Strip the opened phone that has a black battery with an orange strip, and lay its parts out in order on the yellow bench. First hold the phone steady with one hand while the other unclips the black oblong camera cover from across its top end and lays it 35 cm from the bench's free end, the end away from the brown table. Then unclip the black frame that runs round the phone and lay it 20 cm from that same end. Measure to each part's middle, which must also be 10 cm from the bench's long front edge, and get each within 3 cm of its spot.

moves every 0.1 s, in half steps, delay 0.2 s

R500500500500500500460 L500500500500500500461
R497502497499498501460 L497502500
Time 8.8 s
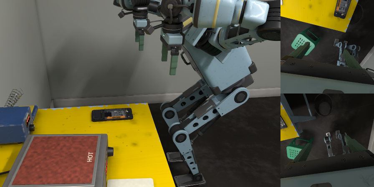C529 R503601547501600499485501599110e479561620 L529592464499600499484501599110e603543443

R495504491497496503460 L494504500
R491510481494492508460 L487508501
R486514470488486514460 L480514502
R481518461484480518460 L470520503
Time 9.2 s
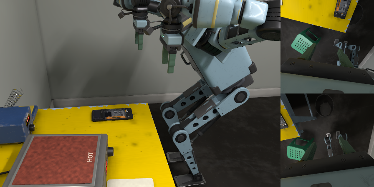C529 R502602545499600498483502598067e479561619 L528592464499600499484501599071e603543443

R478520455482478519460 L462524502
R478522452482478522469 L455530501
R478522452482478522500 L450534502
R478520452481476520500 L447534504
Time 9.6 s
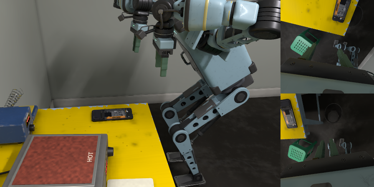C529 R498606537487598485468510594009e479563617 L521597464500600499484501599071e596542441

R477520454481476520500 L447534504
R477520454479478522500 L446534503
R480520451479478522500 L448534502
R480520451482478522500 L449534503501498501500
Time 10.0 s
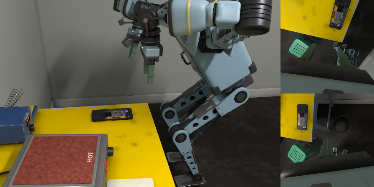C529 R493611527476592469450516585000e478567616 L510604465500600499484501599071e584540441

R481520452482478522500 L449534503
R480518454481478520500 L448534502
R480518454481478520500 L446534503500500500500
R478518452481478520500 L446534503
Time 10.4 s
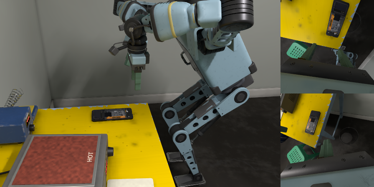C529 R489615516469582452434518573000e478571615 L499612465500600500483500599071e571537442

R481518452481476520500 L449534503
R481520452481476520500 L449534503
R482518454481478520500 L449536503
R484518452482478522500 L449538503
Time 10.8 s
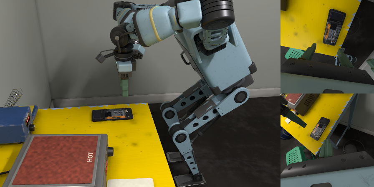C529 R484619506467569435420516558000e477577614 L487619466500600500484500599071e558537445

R484516452482478522500 L450538502
R484516455479478522500 L453540502
R486518458481478520500 L453542502e452534506
R486518458482478519500 L456542502e457540501
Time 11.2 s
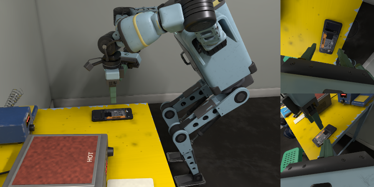C529 R481623495469554422410510542000e478585613 L476627467500600500484500599071e545540448

R487518455482480519500 L460540501e463542498
R484528450488486514500 L469532501e469534501
R483538440 L476528500e476522506
R483532445499498501500 L482518501e483516505
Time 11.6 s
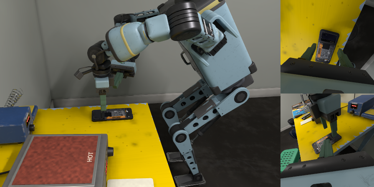C529 R477627486475539411404501527000e479594611 L467636467500600500484500599071e536547449

R490524466 L489512499e492514500
R494512484e512518484 L496506501e499514496
R498506491e507518493 L499502501e502514493
Re504512496 Le500510494
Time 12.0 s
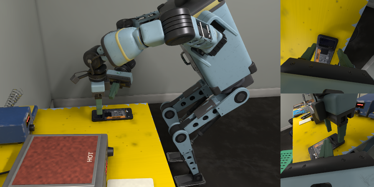C529 R475633476477537410403500525000e483599602 L464640467500600500484500599071e532552450

hold
hold
hold
hold
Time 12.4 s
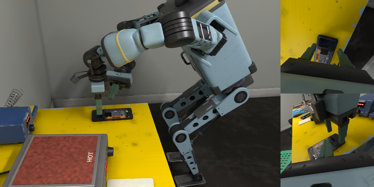C529 R474633476477537410403500525000e485601601 L464640467500600500484500599071e532553449

hold
R500500500e503516503
Re507532502
Re510538505
Re511538501
R499506496e513534496 L499502499
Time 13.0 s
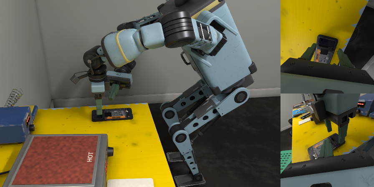C529 R475633475477537410403500525000e485605602 L464640467500600500484500599071e532553449

R495514488e513520488 L499508499
R494522478 L497514497
R492532470 L496522498500502500500
R493538471 L496522498
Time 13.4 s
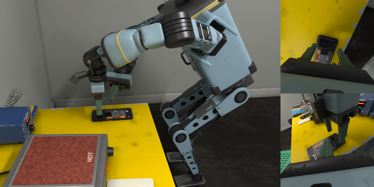C529 R474635474477537410403500525000e488611601 L464641467500600500484500599071e532554449

R494536478 L497518497500502500500
R496530490 L499512499500502500500
R500526497 L500510500
R500524500 L500508500
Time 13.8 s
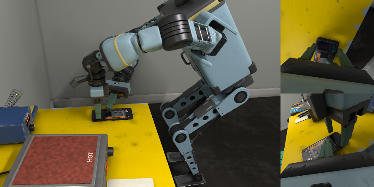C529 R472642469477537410403500525000e492613595 L463645467500600500485500599071e530556449

R500526500 L500508500
R497530503 L499510499
L499510499
L499508499
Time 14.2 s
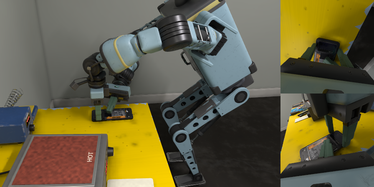C529 R473644468477535409403500525000e494615594 L463647467500600500485500599071e530557449

R493530504509502498500
hold
hold
hold
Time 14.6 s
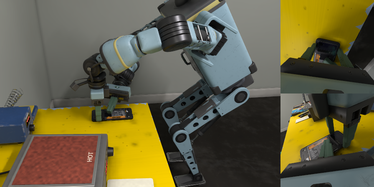C529 R473644468477534409403500524000e494616594 L463647467500600500485500599071e529557449

L499506499501500499484
hold
hold
hold
hold
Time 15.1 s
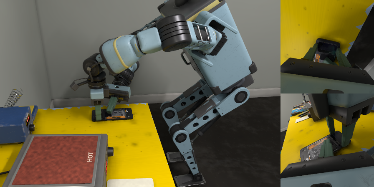C529 R473644468477534409403500524000e494616594 L463647467500600499485501599060e529557449

hold
L500506500501500499490
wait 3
R494532505 L500504500
R494536505 L500500500
R494538505 L500496500
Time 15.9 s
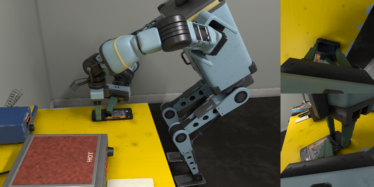C529 R473644468477534409403500524000e494616594 L463647467500600499485501599060e529557449

L500492500
L499492499
L496492498
L496494498
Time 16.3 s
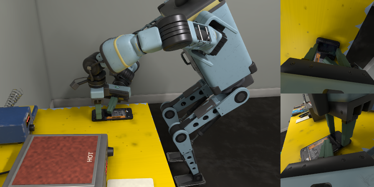C529 R473644468477533408403500524000e495616594 L463646467500600500485500599060e530557449

L497494497
L497494497
hold
L499502499500500500500
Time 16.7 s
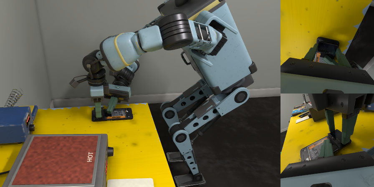C529 R473644468477533408403500524000e495616594 L463644467500600500485500599060e530556449

hold
L497504497
hold
L497502497
L498494489
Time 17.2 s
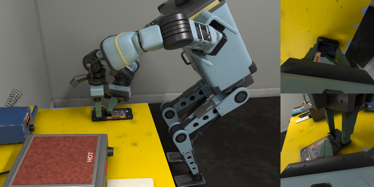C529 R473644468477533408403500524000e495616594 L463644467500600500485500599060e530555449

L498486474
L510480448
L524478425
L543490413
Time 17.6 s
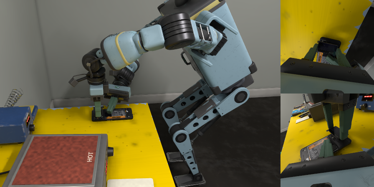C529 R473644468477533408403500524000e495616594 L463641464500600500485500599060e531555448

L555502409
L561510407
L561510407500498500500
L563510408
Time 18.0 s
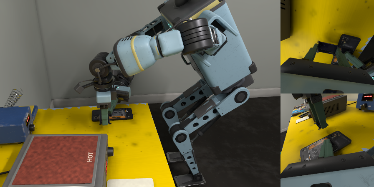C529 R473644468477533408403500524000e495616594 L474639445500600500485500599060e544557441

L561510407
L561510407
L560510411
L554514419
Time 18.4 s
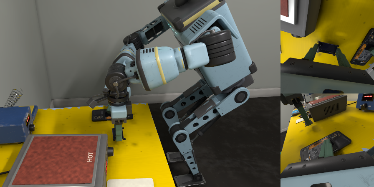C529 R473644468477533408403500524000e495616594 L488640426499600500484500599060e560562433

L545518430
L531528445
L522536459
L514532474
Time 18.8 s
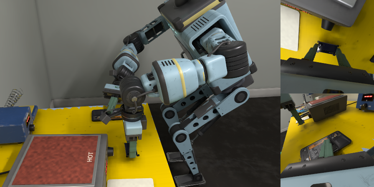C529 R473644468477533408403500524000e495616594 L499643409499600500484500599060e571569430

L506522483
L500516492500498500500
L499514496500498500516
L497510497
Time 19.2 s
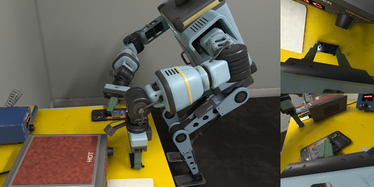C529 R473644468477533408403500524000e495616594 L502648405500600500484500599060e572572430

hold
hold
hold
hold
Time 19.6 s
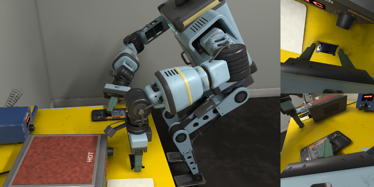C529 R473644468477533408403500524000e495616594 L502649405500600499483501599076e572572430

L497496500501500499514
L494484505
L479468522
R493534507 L467464541500502500500
R491518505 L452472563
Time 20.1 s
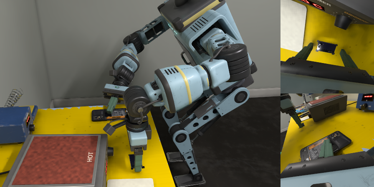C529 R473644468477533408403500524000e495616594 L502646406500600500483500599089e572572430

R493500504 L442488576
R500488503509502498500 L439496582
R511480503507500499500 L441494583
R525484504510500499500 L442492585
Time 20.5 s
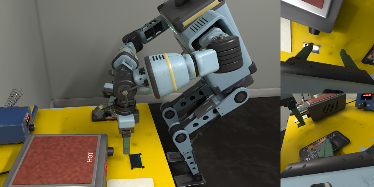C529 R472644468476536410403500525000e493615594 L491641420500600500484500599089e566566431

R532494503511500498500 L441494583
R528506501510500496500 L439494582
R517514501506500497500 L441494583
R508520500 L446500587500502500500
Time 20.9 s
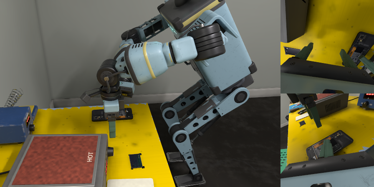C529 R478642469477543413403500525000e492611594 L478640438500600500484500599089e552559436

R503528500 L452508587
R500530500e514528498 L462516583
R499536501e518536499 L472520574
R496538504504502499500e513526499 L483520553
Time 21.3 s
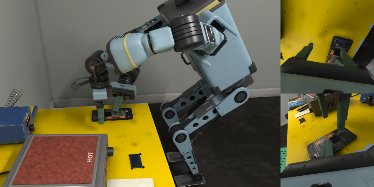C529 R480645469477543413403500525000e493612593 L467640456500600500485501599089e538555444

R493538504e507514499 L489514532
L494510511
hold
L497502497
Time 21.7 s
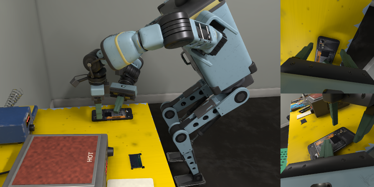C529 R480645468478541411403500524000e495617594 L464643467500600500485500599089e531555449

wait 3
L497504497
L496504496
L496504496
hold
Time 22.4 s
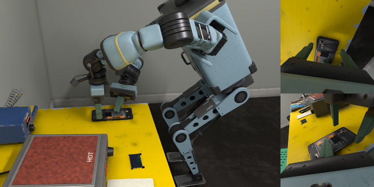C529 R480645468478540411403500525000e495617594 L463643467500600500485500599089e530555449

hold
L497510497
L497518497
L497522497
L497522497
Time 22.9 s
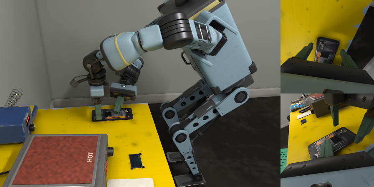C529 R480645468478540411403500525000e495617594 L463644467500600500485500599089e530555449

L497518497
L497516497
hold
hold
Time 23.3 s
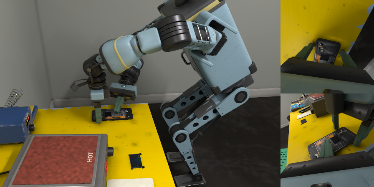C529 R480645468478540411403500525000e495617594 L463648467500600500485500599089e529557450

hold
L499504499500500500481
hold
hold
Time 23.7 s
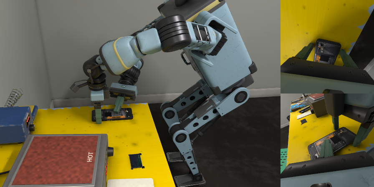C529 R480645468478540411403500525000e495617594 L463649467500600500485500599088e529557450

hold
R491540505 L497500497
R491546505e507508496 L497496497
R491548505e510512496 L497490497500500500490
R493548507e507508496 L497486497
